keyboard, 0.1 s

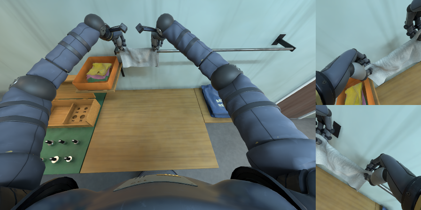R -22 317 643, -12 97 23, -14 -25 96, 4, tips 17 40 122, 21 57 124, 4 61 124, -12 58 121, -28 59 110. L -205 316 638, 9 97 24, -6 25 -97, 3, tips 16 -41 122, 21 -58 124, 4 -61 124, -13 -59 122, -28 -61 110. Base. Head -3 54. Camera 1595, 0 81 58, 100 0 0

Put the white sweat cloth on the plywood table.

R> r2 s1 x4 little 0 -1 0 L> r2 s1 x3 thumb 0 -1 0 index 0 1 0 middle 0 1 0
